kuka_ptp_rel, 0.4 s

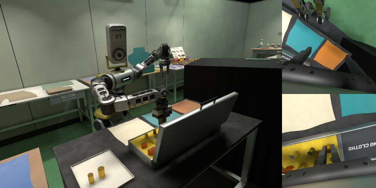R joints 80 38 -77 91 83 -97 72, 489 -182 77, 0 0 -100, 37 93 0, 15. L joints 154 67 -119 121 126 -105 52, 299 280 282, 0 0 -100, 0 100 0, 110. Torso joints 357. Base. Camera 855 -955 557, -52 80 -31, 85 53 -6

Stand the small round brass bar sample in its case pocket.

R: PTP_REL {A1 -0.62, A2 -0.01, A3 -0.22, A4 -0.04, A5 -0.48, A6 0.62, A7 -0.06}
R: GRIP(9.7)
